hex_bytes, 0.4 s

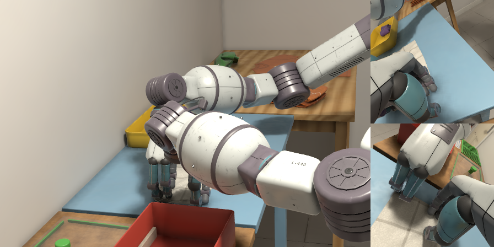R -85 623 1306, 2 100 6, -30 7 -95, 26, tips 21 34 153, 30 81 154, 6 81 154. L -6 624 1221, 4 100 -8, -21 -7 -98, 26, tips 21 -34 153, 30 -81 155, 6 -81 154. Base. Camera 645, -2 33 94, 100 6 0

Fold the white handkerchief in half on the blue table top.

7668437FE8148188B2C66800800800800800800800800800800800800800800800C328008008008008008008027E7801800800800
